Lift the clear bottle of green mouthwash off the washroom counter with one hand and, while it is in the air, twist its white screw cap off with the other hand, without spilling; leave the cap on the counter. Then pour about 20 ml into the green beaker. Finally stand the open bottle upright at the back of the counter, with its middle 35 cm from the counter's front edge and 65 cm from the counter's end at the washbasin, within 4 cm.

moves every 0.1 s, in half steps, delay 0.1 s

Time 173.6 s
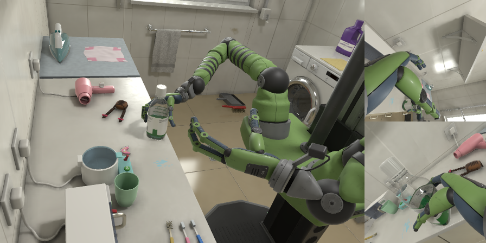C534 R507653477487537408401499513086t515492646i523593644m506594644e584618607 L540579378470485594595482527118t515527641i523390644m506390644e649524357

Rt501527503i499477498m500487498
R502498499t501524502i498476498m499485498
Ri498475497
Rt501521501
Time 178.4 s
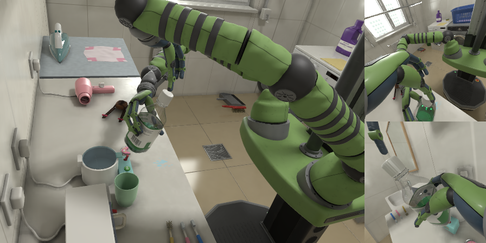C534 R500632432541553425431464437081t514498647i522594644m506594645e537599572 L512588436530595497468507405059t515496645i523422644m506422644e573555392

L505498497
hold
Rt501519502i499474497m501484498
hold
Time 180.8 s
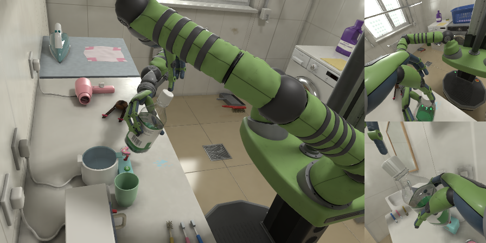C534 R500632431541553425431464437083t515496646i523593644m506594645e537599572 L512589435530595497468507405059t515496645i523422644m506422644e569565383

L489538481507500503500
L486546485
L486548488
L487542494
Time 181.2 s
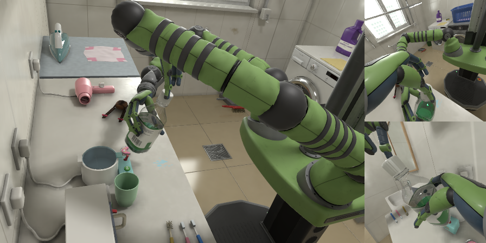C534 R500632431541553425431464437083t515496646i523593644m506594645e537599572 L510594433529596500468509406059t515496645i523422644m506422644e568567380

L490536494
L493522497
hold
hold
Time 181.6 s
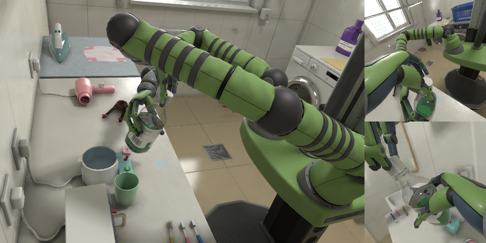C534 R500632431541553425431463437083t515496646i523593644m506594645e537599572 L508600432529596500468510406059t515496645i523422644m506422644e567570379

hold
hold
L502500499t500498501i500501500m500501500
L502500499500502500500t500493501i500505499m500503499
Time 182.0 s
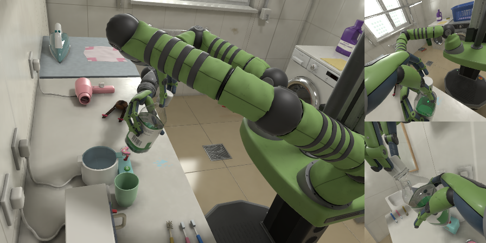C534 R500632431541552425431463437083t515496646i523593644m506594645e537599572 L508600433529596500468510406059t515496645i523422644m506422644e567570379

Lt500482503i499511498m500506499
Lt501472502i499517496m500509498
Lt501470501i498516496m500509498
Lt501471499i498518495m500509498
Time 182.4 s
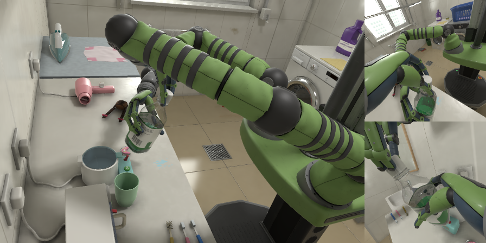C534 R500632432540552425432463437083t514496646i523593644m507594645e537600573 L508600432529596500467510406037t515482648i523430643m506429642e566570380

R503498498503500501500 Lt501473498i498521494m500510498
Li499522494m500511498
hold
Rt503519503i498474498m499485497 L504498500500500500500m500510497
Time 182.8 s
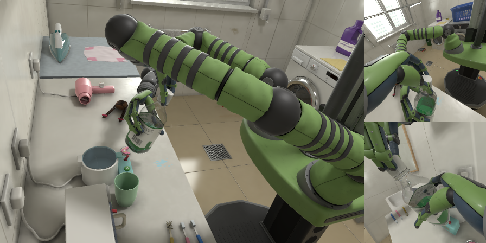C534 R500632432540552425432462438083t514496646i523593644m507594645e537601573 L508600432529596500467510406034t515479649i523430643m506430643e566571380

L503498498503494501500
R502498499502502499500 L503498498503488501500
R503498498502506499500 L504498495507480503500
R503498498500508500500 L507498496508474502500
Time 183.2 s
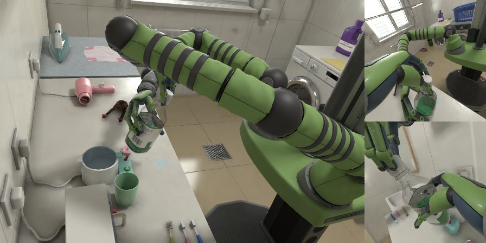C534 R500632432540552424431462438083t514495646i523593645m507594645e538601573 L508601433529596502471511405034t514480648i524431644m506430643e567570378

R503498498500510500500 L506498494513468502500t504474498
R505498497499510498500 L506498494514464503500
R505498497499510498500t504520503 L506498494516462504500t507474498
R504496495497512499500 L506498494516460504500
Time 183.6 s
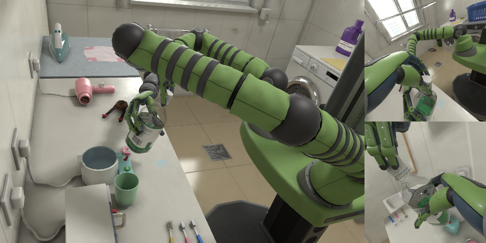C534 R500632431537550422428462442082t514496646i523592645m506593645e538603574 L508601432526595514488517402034t510479648i525431644m507429644e573567366

R502496496497514499500 L508498493518458503500t510474498i496521492m499512495
R502496496497516499500 L508498493520454502500
R505498497496518500500 L508498493523446503500t512474499
R505498497496520500500 L509498492526438505500
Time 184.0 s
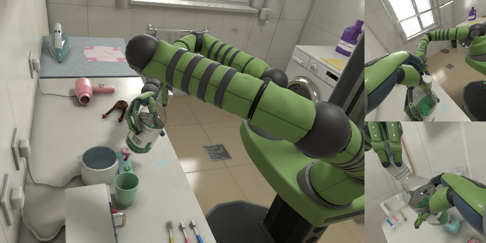C534 R500632431533548419425461446082t514495646i524592645m507593645e539604575 L508601432522594525506524403034t510480647i525431644m506429644e579564357

R505498497493522500500 L512500493531426505500t512473499e605472398
R505498497493524500500 L514500492534418506500
R505500497492526498500 L516502493536412506500
R505500497493526497500 L518502494536410506500t503474499i496523492m500510497
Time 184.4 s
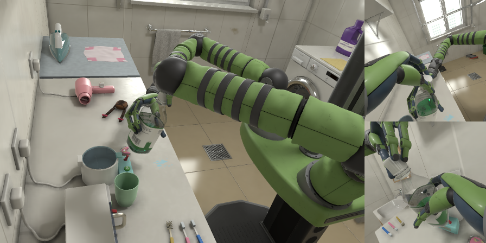C534 R500631430523544413419459458082t516495646i523592645m506593645e541611578 L508600433502588548544542421034t519479648i524430644m506430643e598559339

R505500497493526497500 L518502494536408506500
R503500498492526498500 L517502497536408506500
R505500497492526498500 L518502499536408506500
R505500497492526498500e502554499 L518504499535410505500
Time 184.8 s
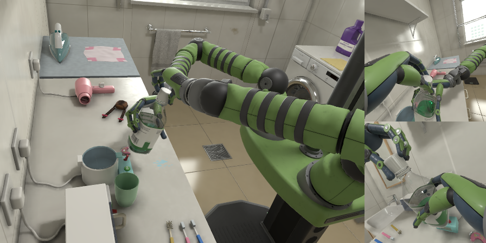C534 R500631430511539409414458471082t517495646i523592645m506592645e542617579 L508600433474577558572556459033t518479649i522430644m506431643e614555331

R505498497492524498500 L517502501535410505500t502474498
R505498497493524500500 L515504502534412506500e492476526
R505498497491524501500 L515502505534412506500t501475497e467462554
R505498497491524501500t499520503m500488498 L516502507535410507500e440464575
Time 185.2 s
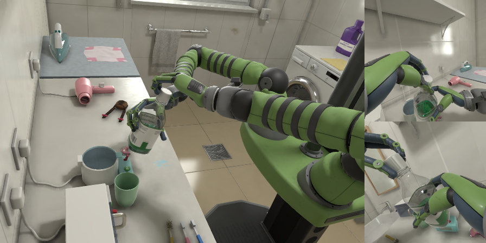C534 R500632429501536407411459483082t518495646i522592645m506592645e542623579 L509601433449567554580561501033t518478649i522430644m506431643e616554331

R505498497488524500500 L514500508535410507500e410478588
R505498497488524500500 L512500509535408507500e383496600
R505498497488524500500t497520503 L511500510535408505500e367512614
R505498497489524502500 L510500513535408505500
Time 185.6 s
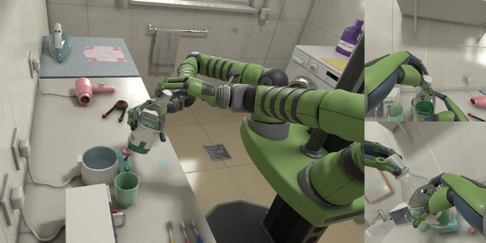C534 R499631429489531406409459497082t518496646i522592645m505592645e541632577 L508600433425555536566559548035t516480648i522430644m506430643e605550342

R507500496489524502500 L508500514534408503500e380510650
R507498496489524502500 L507500516534408503500e405492668
R507498496488524500500 L506498518533408504500e433476677
R507496496488524500500t497519502m501487498 L504496519534410506500e466460685
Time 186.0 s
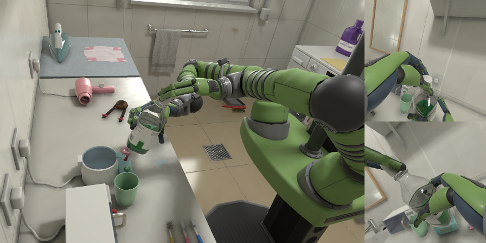C534 R499631428477527406409460511081t516497647i522592645m505593645e540640572 L508601433413550506533547582035t516480648i522430644m506430643e586552362

R506498494488524500500 L501496518534410506500e493450688
R504496495489524502500 L499494517535410507500e515448686
R506496494489524502500 L498492515536410506500e523458679
R506496494489524502500 L497490514536408506500t502474499i498523492e525476667
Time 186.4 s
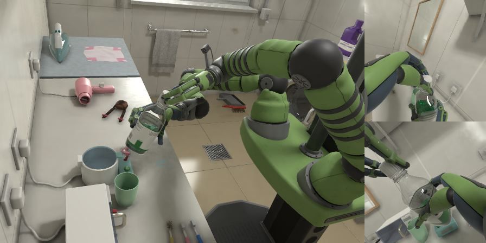C534 R499631428465522409411462524082t512496646i522592645m505593645e539648566 L508601433417549473489532594034t516480648i522430644m506430643e582545390

R505498492488524500500t502519503i499476497 L495490512539408507500e521492657
R503498493488524500500 L494490510539410507500e518506648
R503498493491522501500 L494490510535420507500e517514630
R502496496493518500500t504519503 L496490509527434507500e513518608
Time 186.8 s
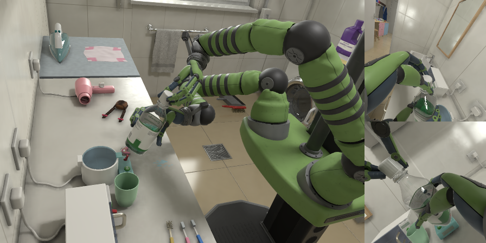C534 R498631428454517413415464538082t512496646i523592645m506593645e538656558 L508600433435554447444513582033t516479649i522430644m506430643e585543414

R503496498496512500500 L500488507519456505500e514514578
R503498498 L505486504e515504549
L508482502503496501500e521492527
L513480502497508499500e527482514
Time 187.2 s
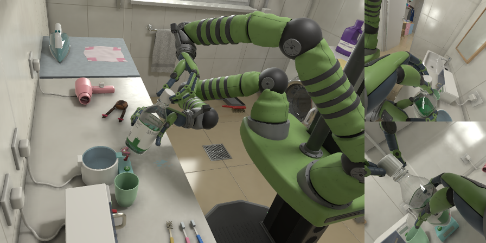C534 R498631428448515416418465544082t513496646i523592645m506593645e537660553 L508599434448559438426504567033t516479649i522430644m506430643e587545429

L512482500t500474498e523482507
L511488498497508499500
hold
Rt503520503
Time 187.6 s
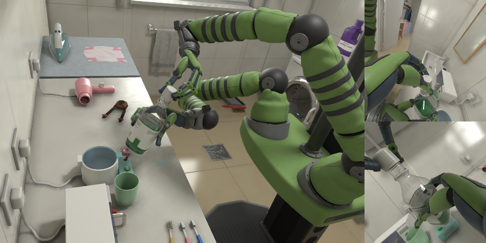C534 R498631427448515416418465545082t514496646i523592645m506593645e537660553 L509597434445558440429505570033t515479649i522430644m506430643e591542430

hold
hold
L504494500498504501500
L506490499497508499500e517490506
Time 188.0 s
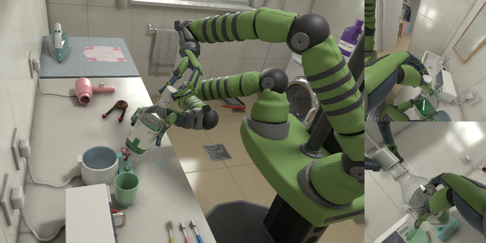C534 R498631427448515416418465545082t514496646i523592645m506593645e537660553 L509597434445558440429506570033t515479649i522430644m506430643e592541430

L513480499493518500500e537474508
R502496499501500497500 L518472499489528497500e557460510
R501494497502502496500 L525462495485538498500e574446500
R500494496504502495500 L530458487482546497500e581438480
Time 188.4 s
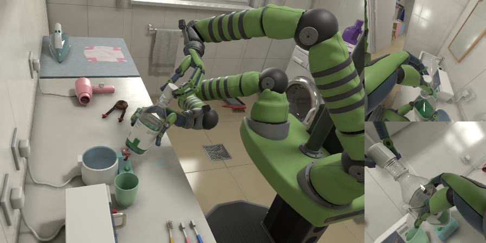C534 R498631427448515416418465545082t515496646i523592645m506593645e537660553 L510594434440556443436509576033t515479649i522430644m506430643e596538431

R498492492509504495500 L533460469484556493500e589428442
R496490489512504493500 L533468450487568489500
R494488485518506487500 L533478429491576485500
R492488482523508484500 L533490415492584482500
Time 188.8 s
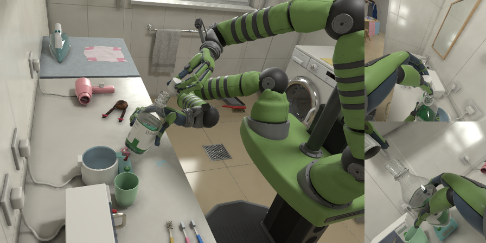C534 R497631427447520417417466545082t515496646i523592645m506593645e535658551 L514588431427554459462518591033t515479649i522430644m506430643e609528425

R488486479525510480500 L532496404493586481500
R487484478530512480500 L531500400494588478500
R486482476531512477500 L531502400494588478500
R485482474532514476500e454442423 L530504401494588478500
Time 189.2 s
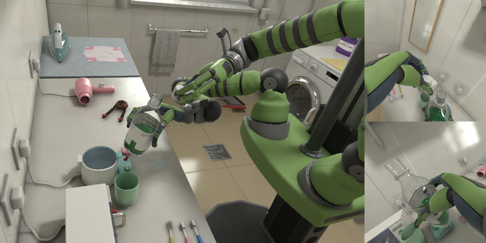C534 R495630424446536424416469545082t515496646i523592645m506593645e529651544 L517588418422562492508523597033t515479649i522430644m506430643e627518400

R485482474532514476500 L527512405492590479500
R483484475531514477500 L523524410493588481500
R486488480530512480500 L517544427493578484500
R489490486528510481500 L512564446495568487500
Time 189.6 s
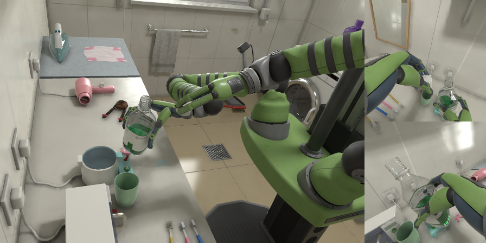C534 R492629421447555435415472546082t515496646i523592645m506593645e522643532 L521591406433570524553523581033t515479649i522430644m506430643e648518376

R492494491525508483500 L506578464496556489500
R493496497521506488500 L503586477497544490500
R496500500519504493500 L501586486498536492500
R498500501519502496500e494484482 L500586493496532493500
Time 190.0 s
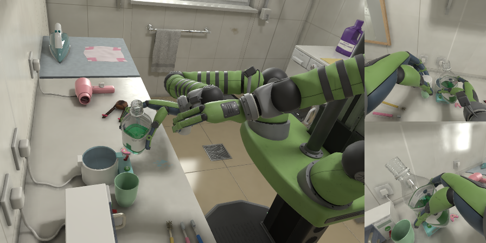C534 R490629419450568446415473546082t515496646i523592645m506593645e519635524 L523605401448575541578521559033t515479649i522430644m506430643e650519370

R499502503520502498500 L500584496497530495500e436510487
R500504504520502498500 L499588498497532495500e429516475
R501508506521500499500 L496594498497532495500
R501510509522500498500e494468501 L497600499497536495500
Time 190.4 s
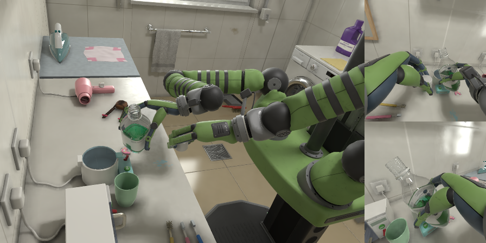C534 R490631420450573453415471544082t515496646i523592645m506592645e518633522 L523616400456577546586520548033t515479649i522430644m506430643e643520369

R502512511523500500500e493454504 L496606500497538495500
R502516515530500499500e491436505 L496624500496544493500
R502520520535500500500e492420510 L496646500496546493500t503475498i498523491m500509497
R503524521537500499500e494408506 L497654499497536495500
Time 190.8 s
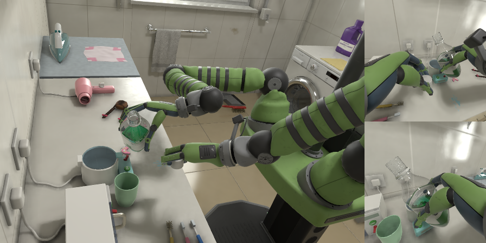C534 R490634422451578462415465540082t515496646i523592645m506592645e517627522 L523634400469580552594517529033t515479649i522430644m506430643e629525362

R503524521535500500500e497408502 L500650500
R504520519530500499500e499422498 L503632501
R503516517525500499500e501436497 L504610502
R503510512520500498500e501448495 L503582501
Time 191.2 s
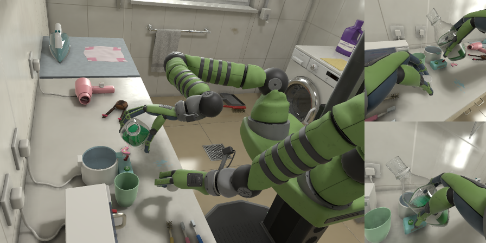C534 R490638426451584477415459533082t516496646i523592645m506592645e517614523 L522657400478580555597516517034t515479648i523430644m506430643e611537353

R502506508513500499500e502456496 L503556501
R501502506509500499500 L503534501
L503518501
Rt500520503i498475497
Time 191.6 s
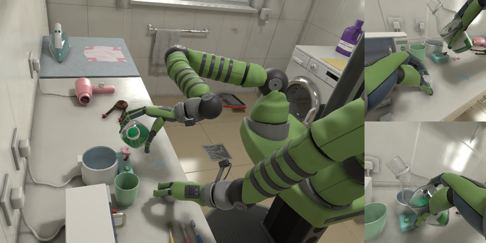C534 R490640428451585483415457530082t516496646i523592645m506592645e517607523 L523666400478580555597516517034t515479648i523430644m506430643e602544352

hold
hold
hold
hold
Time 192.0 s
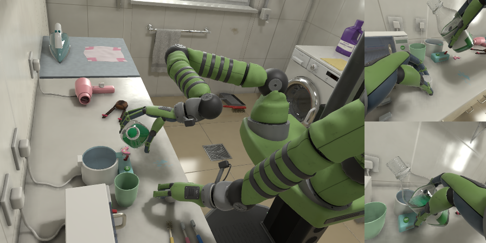C534 R490640428451586483415457530081t516496647i522592645m506592645e517606523 L523667400477580555597516517034t515479648i523430644m506430643e602545352

L501498502
L499498503
Rt499520502
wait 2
Lt502475498i498522492
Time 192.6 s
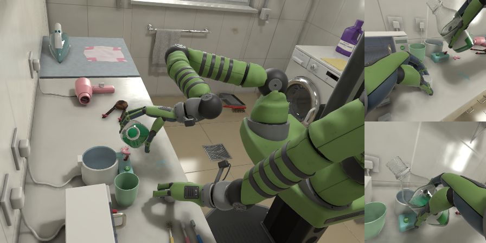C534 R490640428451586483415457530083t515495646i522592645m506593645e517606523 L522667400477581555597516517034t515479648i523430644m506430643e602545352

Rt500520503i499476497 Lt501488500i499511497m500504499
Lt500501500i499500500m500500501
Li500499500m500499500
Lt500501500i500499500m500499500
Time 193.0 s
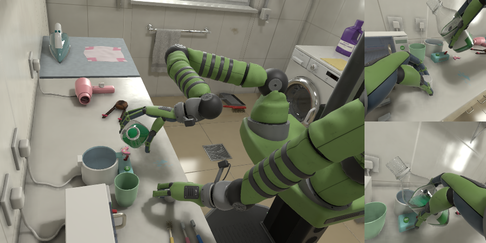C534 R490640428451586483415457530083t514495646i522592645m506593645e517606523 L522667400477581555597516517036t515480648i523429644m505429644e602545352

Lt500501500i500499499m500498499
Lt500503500i500498499m500497499
Lt500514498i500492499m500490499
Lt500523496i500485500m500487500
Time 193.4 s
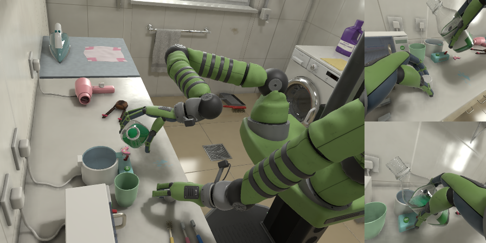C534 R490640428451586483415457530083t514495646i522592645m506593645e517606523 L522667400477581555597516517041t515483648i523426644m505427643e602545352

Lt500517496i500490500m501491500
Lt500508498i500496500
Li500501500
hold
hold
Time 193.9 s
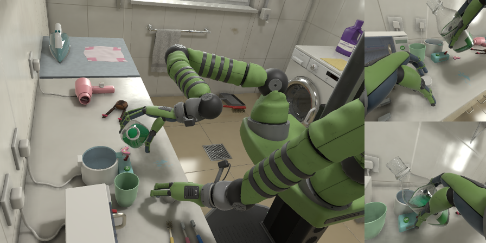C534 R490640428451586483415457530083t514495646i522592645m506593645e517606523 L522667400477581555597516517072t515503645i523415644m506415643e602545352

hold
L503494501
L503488501
L503472501
L501456502
L500440500
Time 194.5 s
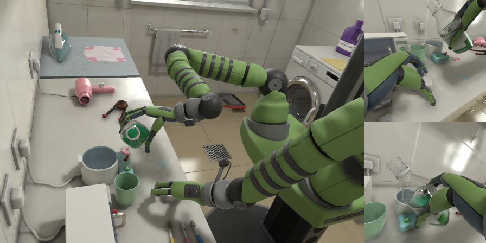C534 R490640428451586483415457530083t514495646i522592645m506593645e517606523 L522665400477581555597516517072t515503645i523415644m506415643e603544352

R502496503503500501500e502482499 L499430498
R502498503504500500500e502472496 L496432493502492492500
R502500503507500500500e503464493 L493440488505478481500
R502504503512500500500e504458491 L486456480509466469500
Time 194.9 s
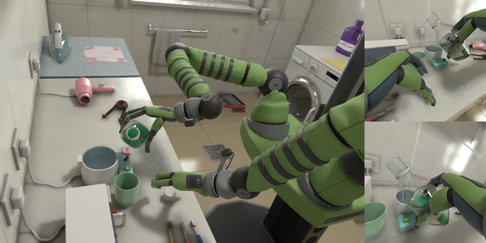C534 R490640428451586484415457529083t514495646i522592645m506593645e517605523 L522655400478581555597514518072t515503645i523415644m506415643e610539353

R503508505516500500500e504460484 L481470476511456461500
R503508505519500500500e505456481 L478480471512452458500
R503508505521500499500e506456478 L477484469511450456500
R503510505523500500500e506454475 L476484468511450456500
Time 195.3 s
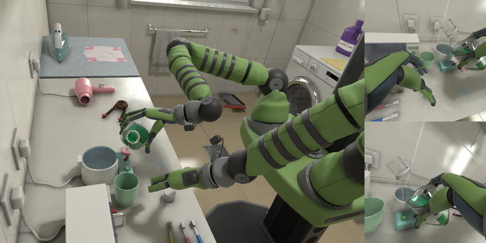C534 R490642429451587491415455526083t514495646i522592645m506593645e518599521 L519650396482581555591493540072t515503645i523415644m506415643e614533358

R502510503525500499500e507456473 L476484468513450455500
R502508503523500500500e508458470 L477484469513450455500
R502508503522500498500e509458472 L477486469513450455500
R501504502519500500500e509462472 L477486469511450456500
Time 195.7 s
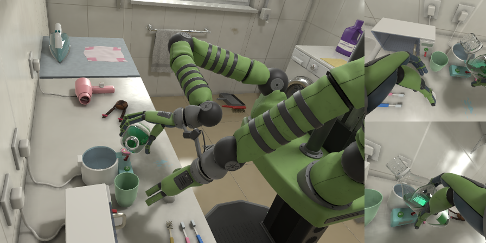C534 R490644430451587502415452520083t514495646i523592645m506593645e519592517 L515649391486581557573469561072t515503645i523415644m506415643e612530367

R503504501516500500500e509462476 L476486468511450456500
R503502501513500499500e509468476 L478486467510450454500
R503500501t501520503e510466482 L478486467510450454500
R503500501506500499500e507476489 L479488468511452456500
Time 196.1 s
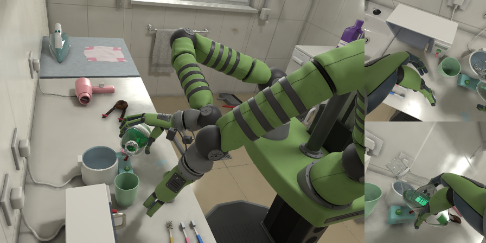C534 R490645430452587509414451516083t514495646i523592645m506593645e520586513 L512647386490580560545450574072t515503645i523415644m506415643e606530376

Re505484492 L481490472511456461500
L484490477509464469500
L488492484507474477500
L494494490502484485500
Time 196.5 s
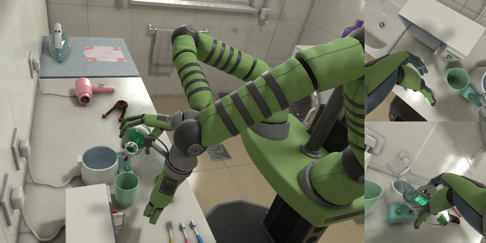C534 R490645431452587511414451515083t515494646i523592645m506593645e521583512 L509645381492578563514439578072t515503645i523415644m506415643e598534380

hold
hold
hold
L502498499
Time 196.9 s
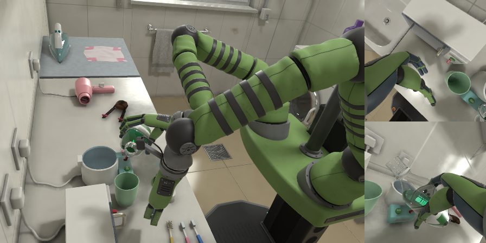C534 R490645431452587511414451515083t515494646i523592645m506593645e521583512 L508645381493578563509438578072t515503645i523415644m506415643e597534381

hold
hold
hold
R503496501503500501500e505486492
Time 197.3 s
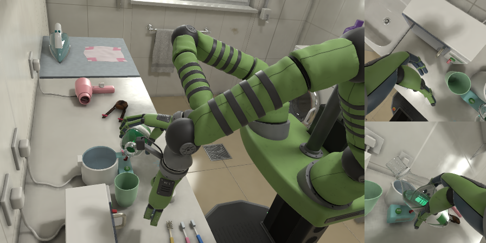C534 R490645431452587511414451515083t515494646i523592645m506593645e521583512 L508645381493578562509438578072t515503645i523415644m506415643e597534381

R503496501505500501500e509476488
R503496501508500502500e512468481
R503496501510500501500e513468476
R502494499514500501500e513468471
